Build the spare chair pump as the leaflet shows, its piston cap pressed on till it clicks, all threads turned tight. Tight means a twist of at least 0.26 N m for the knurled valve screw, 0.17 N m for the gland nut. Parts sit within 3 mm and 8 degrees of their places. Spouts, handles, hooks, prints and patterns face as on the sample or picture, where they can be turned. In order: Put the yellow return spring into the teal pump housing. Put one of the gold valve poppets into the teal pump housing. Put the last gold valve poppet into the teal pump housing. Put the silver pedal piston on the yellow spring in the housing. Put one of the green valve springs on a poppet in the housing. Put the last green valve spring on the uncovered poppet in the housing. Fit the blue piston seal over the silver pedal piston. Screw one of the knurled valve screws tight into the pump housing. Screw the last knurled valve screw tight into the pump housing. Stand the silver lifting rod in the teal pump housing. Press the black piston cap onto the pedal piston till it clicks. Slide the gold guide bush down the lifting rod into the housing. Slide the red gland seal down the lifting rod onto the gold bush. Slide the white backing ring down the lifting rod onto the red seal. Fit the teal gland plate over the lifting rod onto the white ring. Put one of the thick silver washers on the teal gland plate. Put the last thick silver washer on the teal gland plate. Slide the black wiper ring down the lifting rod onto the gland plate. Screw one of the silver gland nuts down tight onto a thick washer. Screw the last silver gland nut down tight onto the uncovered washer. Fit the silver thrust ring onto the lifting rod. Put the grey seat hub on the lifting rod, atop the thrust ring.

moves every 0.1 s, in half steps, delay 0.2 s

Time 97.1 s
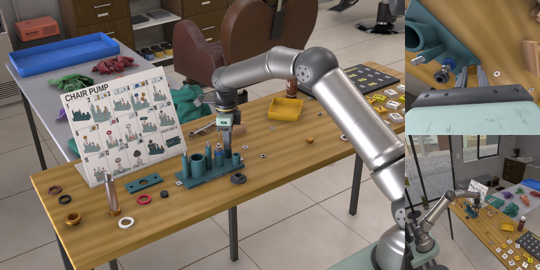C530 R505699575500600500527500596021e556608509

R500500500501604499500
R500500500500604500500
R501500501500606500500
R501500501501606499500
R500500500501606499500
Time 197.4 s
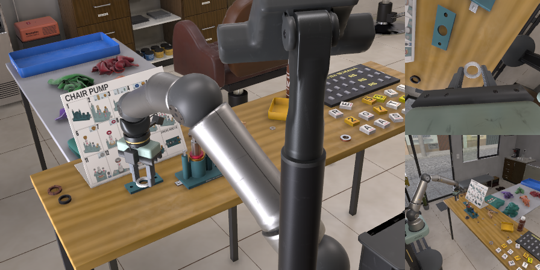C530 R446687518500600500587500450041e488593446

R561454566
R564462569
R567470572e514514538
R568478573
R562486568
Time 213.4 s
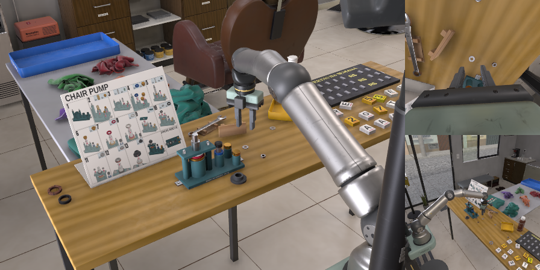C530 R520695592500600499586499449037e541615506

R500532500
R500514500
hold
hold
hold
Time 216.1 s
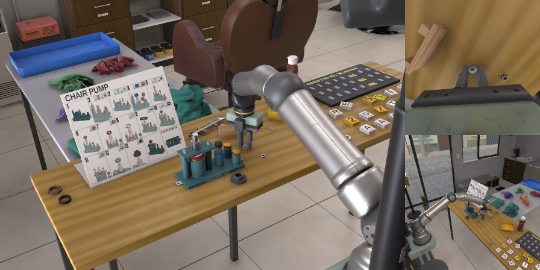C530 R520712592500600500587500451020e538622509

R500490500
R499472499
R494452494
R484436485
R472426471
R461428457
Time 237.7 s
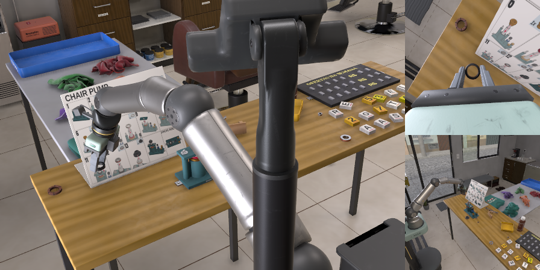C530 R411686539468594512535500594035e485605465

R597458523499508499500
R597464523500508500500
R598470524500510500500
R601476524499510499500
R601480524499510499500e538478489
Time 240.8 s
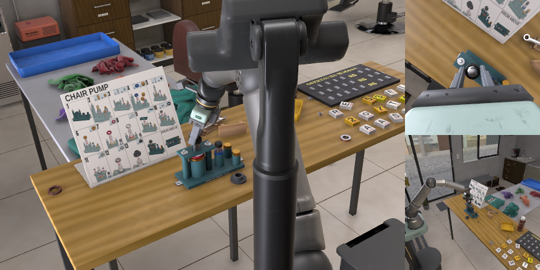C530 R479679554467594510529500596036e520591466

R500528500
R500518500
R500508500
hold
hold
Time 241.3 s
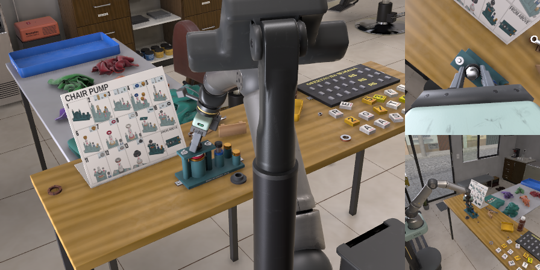C530 R479685554467594509525500597036e520594469

hold
R500500500500500500511
hold
hold
hold
hold
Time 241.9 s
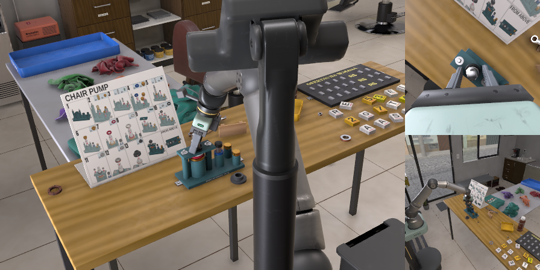C530 R479685554467594509525500597047e520594469

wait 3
R500490500
R500478500
R500460500
R504444501
R520438508498494496500
R541446517498490493496
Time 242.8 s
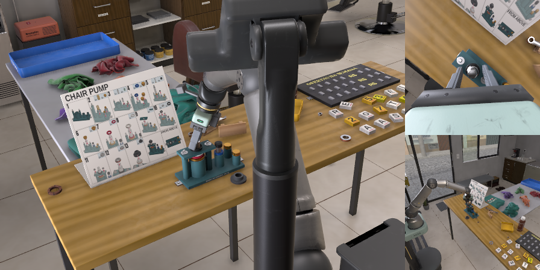C530 R479681554467594509525500597047e520593467

R564480528498486487500
R579516533498480484497
R583540538498478484500
R584546536498480484497
R583548535498482484500
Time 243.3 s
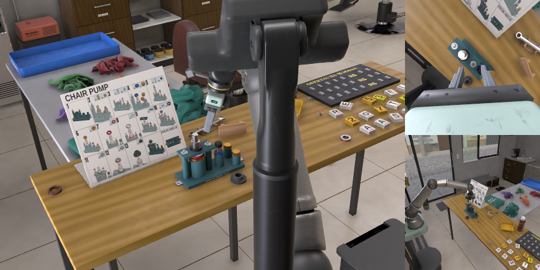C530 R492672560474597504514499599040e523595470

R582550536498482484500
R581552533501480484500
R579552533502480486495
R574556532502482486500
R569560529502484486500
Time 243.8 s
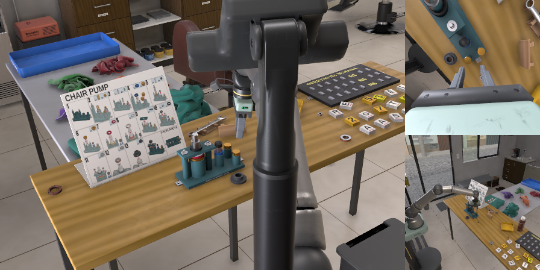C530 R516685569488599499495500600037e528606482

R554558524503488489500
R537552516501492493500
R520540508501496496500
R509524503501498499500
R501512501
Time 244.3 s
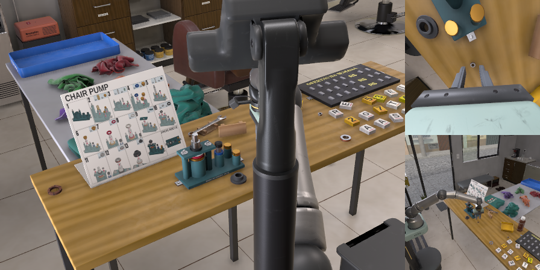C530 R532701576499600500482500598032e533618489

hold
R500500500
hold
hold
hold
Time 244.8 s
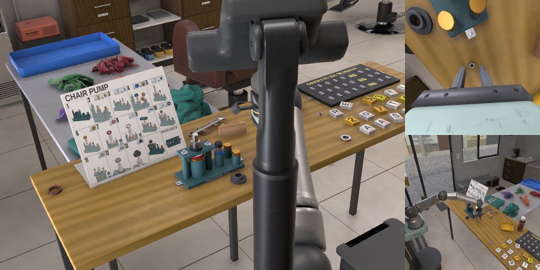C530 R533704577500600500481500598032e533619490

R499506499500498500500
R499514499500496500497
R500526497500496500500
R501532499500496500500
R501526499
R500518500
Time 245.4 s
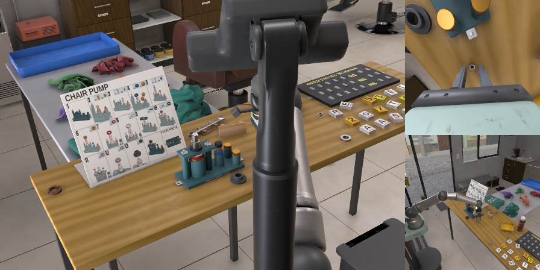C530 R533707576500600500479500598029e533620490

R500508500
hold
R500500500
hold
R500500500500500500471
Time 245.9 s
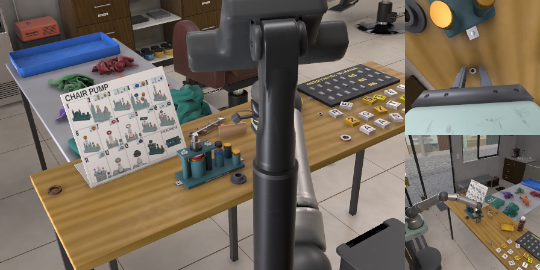C530 R533712576500600500478500598029e533621491

hold
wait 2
R500498500
R500490500
R500480500e490492496
R494460497500498500500e488482492
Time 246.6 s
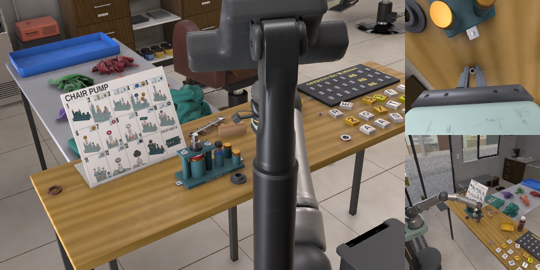C530 R533712576500600500478500598013e533621491

R484442493500494500500
R469430487500488500500
R450428480499482499500
R433434475499476499500
R423442471500472500500
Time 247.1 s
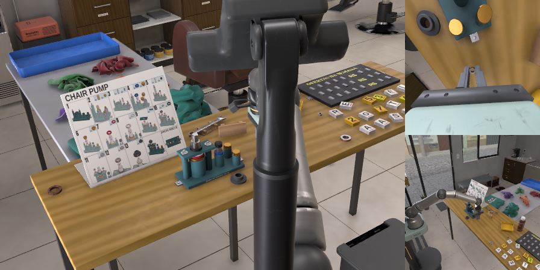C530 R530699575500600501473499596013e531615487

R417452468500470500500
R414458465499468501500
R414462465499468501500
R417464468500468500500
R424474469500472500500
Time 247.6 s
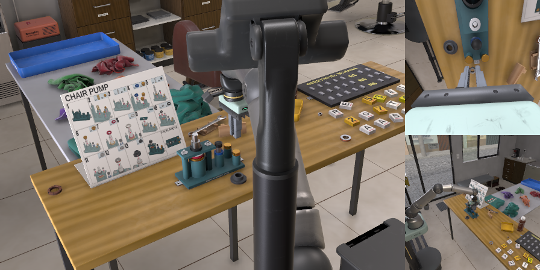C530 R508684567500600500449500586013e523604480

R439484475500478500500
R461496485500486500500
R479504493500492500500
R491506497
hold
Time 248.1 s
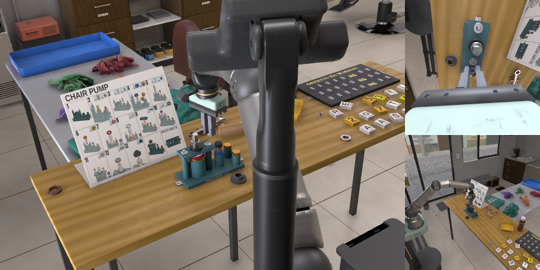C530 R490678560500600501430500572013e517600475

R500502500
hold
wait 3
R500506500
R500514500
R500522500
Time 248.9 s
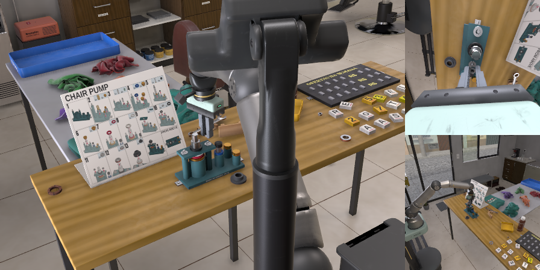C530 R489679559500600501429500570013e517600475

R501524499
R501520499
R500514500
R500508500
hold
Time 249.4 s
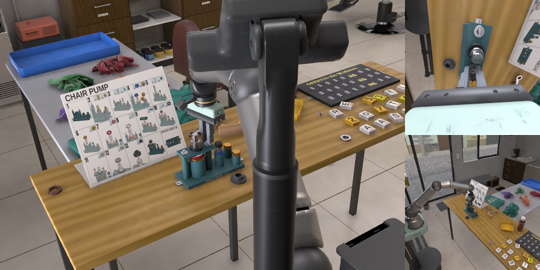C530 R489684559500600500429500570013e516601476

hold
R500504500500526500500
R500504500500556500500
R500504500500582500500
R500504500500600500500
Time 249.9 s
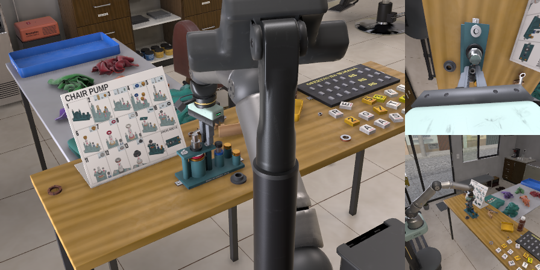C530 R489685559500600500439500580013e516601476

R501504499500608500500
R501502499500610500500
R501502499500610500500
R501502499500610500500
R500502497500610500500
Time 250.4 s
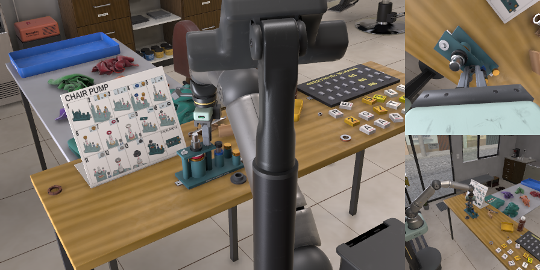C530 R489685559500600500530500595013e510601474

R500502497500610500500
R500502497499610501500e469506492
R500502497499610501500
R500502497500612500500
R498502496500610500500
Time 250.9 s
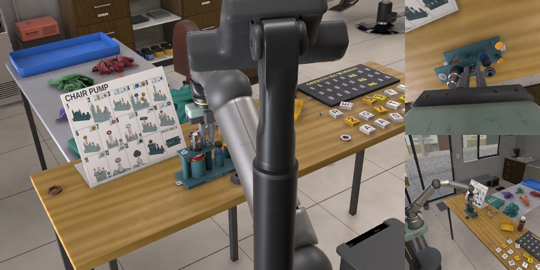C530 R489685559500600500597500523013e503602473

R498502496499610501500
R498502496499610501500
R498502496500610500500
R497502497500610500500
R497502497499610501500
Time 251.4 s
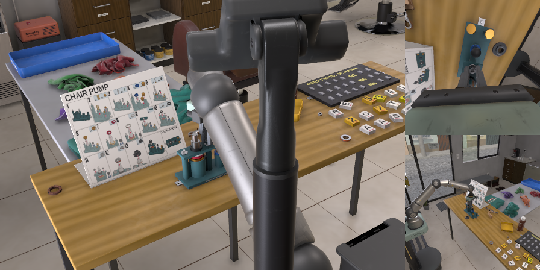C530 R489685559500600501569500427013e497604471

R497502497499610501500
R497500497500610500500
R496500499500610500500
R496500499499610501500e472520498
R497500500500606500500
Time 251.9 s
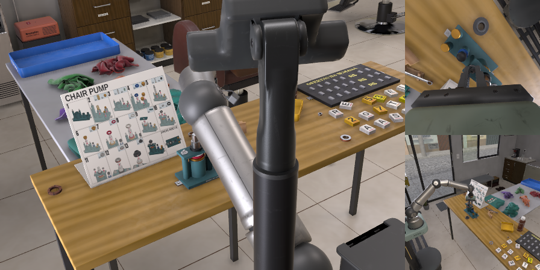C530 R489685559500600500472500404013e490607470

R497500500500590500500
R497500500500568500500
R497500500500538500500
hold
hold
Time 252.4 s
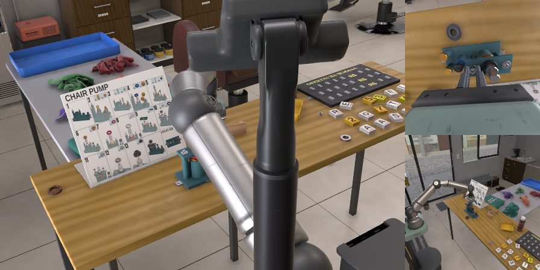C530 R489685559500600500411500455013e484612470

R497500500500498500510
R497500500500498500507
hold
hold
hold
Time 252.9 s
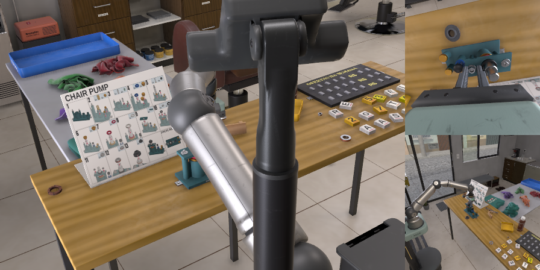C530 R489685559500600500410500456020e484612470

R500496500
R500492500500496500500
R501494499500478500500
R501498499500454500500
R500500500500428500500
R501500501500406500500
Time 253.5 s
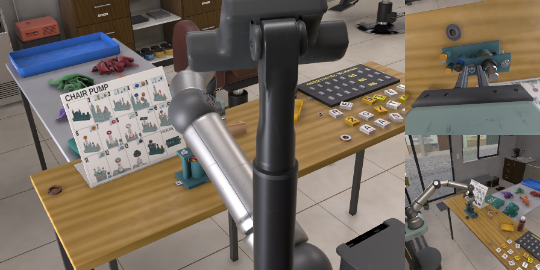C530 R489684559500600500414500450020e485611470

R500500500499396501500
R500500500499394501500
R500500500500394500500
R500500500500394500500e517490502
R500500500500396500500
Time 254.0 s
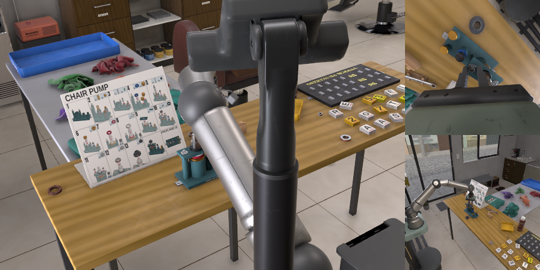C530 R489684559500600500482500402020e490607470

R500500500500396500500
R501500499500394500500
R500500500499394501500
R500500500499396501500
R501500501500396500500
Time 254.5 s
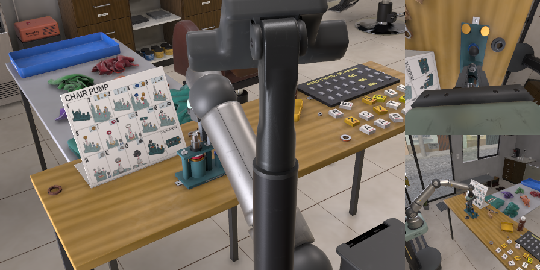C530 R489684559500600500574500432020e496604471

R500498500500394500500
R500500500500394500500
R500500500500394500500
R500500500500394500500
R500500500500396500500
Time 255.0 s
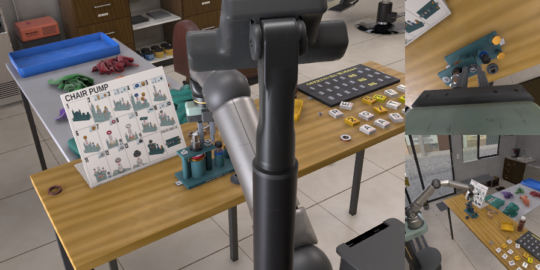C530 R489684559500600500597500526020e503602473

R500500500500396500500e516498504
R500500500499394501500
R500500500499394501500
R501500501500396500500
R500500500500396500500
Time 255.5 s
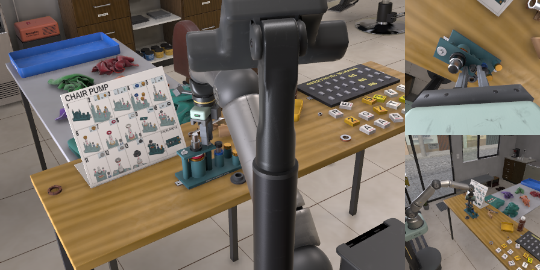C530 R489684559500600500529500596020e509602474

R500500500500394500500
R500500500501398501500
R499500499501418501500
R500502500500440500500
R500504500500468500500
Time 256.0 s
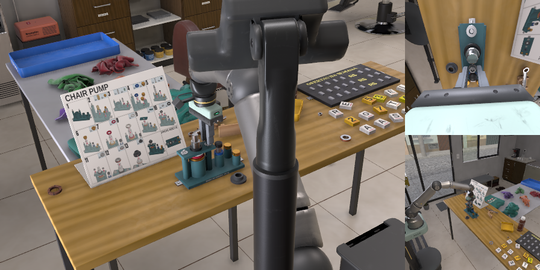C530 R489684559500600500436500577020e516601476

R500508500
hold
hold
hold
R500500500500500500480
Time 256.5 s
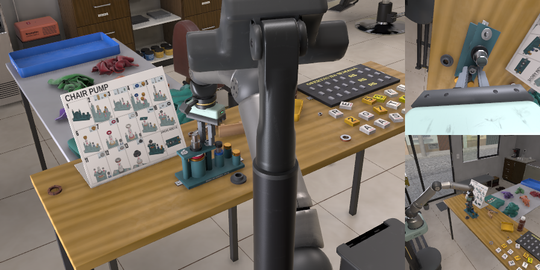C530 R489685559500600500417500556020e518602476

hold
hold
hold
R500500500500514500500
R500500500500538500500
R500500500500566500500
